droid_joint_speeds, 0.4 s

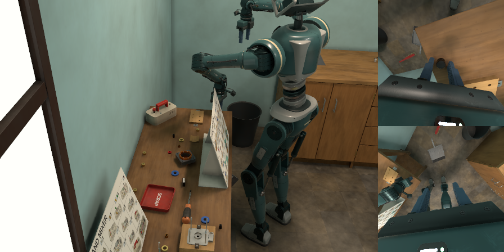R joints 98 38 -83 105 -81 100 -114, 430 -141 371, 0 -1 -100, 4 -100 1, 56. L joints 77 26 -125 97 -110 52 -89, 378 122 19, -1 -1 -100, -17 99 -1, 34. Torso joints 485. Base. Camera -878 1694 1275, 57 -60 -56, -72 -70 2

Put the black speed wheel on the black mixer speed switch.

[0.00, 0.00, 0.00, 0.00, 0.00, 0.00, 0.00, 0.49, 0.00, 0.00, 0.00, -0.01, 0.00, 0.00, 0.00, 0.91, 0.000, 0.000, 0.000, 0.000]
